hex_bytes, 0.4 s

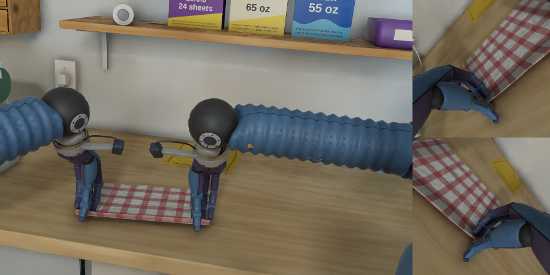R 14 446 823, -1 99 -13, 3 13 99, 38, tips 15 15 144, 23 67 142, 6 67 142, -11 69 138. L -214 446 832, 0 99 -13, -3 -13 -99, 36, tips 15 -16 144, 23 -67 142, 6 -68 142, -11 -69 138. Camera 469, 2 31 95, 100 -7 0

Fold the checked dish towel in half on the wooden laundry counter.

80169D83580880481BAD180080080080080080080080080080080080080A9668337ED802800B04800800800800800800800800800800800800
